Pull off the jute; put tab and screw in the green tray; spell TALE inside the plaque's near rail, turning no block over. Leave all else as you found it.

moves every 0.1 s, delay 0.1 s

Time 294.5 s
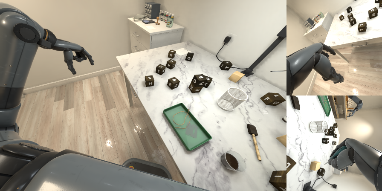C550 R661559336507569572400500509002t525536622i525562626m506546619r486543556e626536237 L426569355500600500451499413054t517501623i528406625m506456575r487460567e383580275 E513550

B503501552
R501500499 L501500500 B503501546
B502501539
L501499500 B502501534
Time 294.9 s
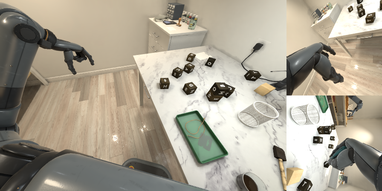C550 R661559336507569572400500509002t525536622i525562626m506546619r486543556e626536237 L427569355500600500451500413054t517501623i528406625m506456575r487460567e383580275 E513550

B502501527
R500499499 B501501521
R501500499 B500501513
R501500497 L501500500500501500500
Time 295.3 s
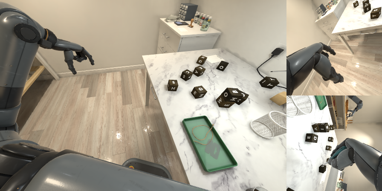C550 R662559336507569572400500509002t525536622i525562626m506546619r486543556e626536237 L427569355500600500451500413054t517501623i528406625m506456575r487460567e384580275 E513550

R501500498
hold
L500500500
hold
hold
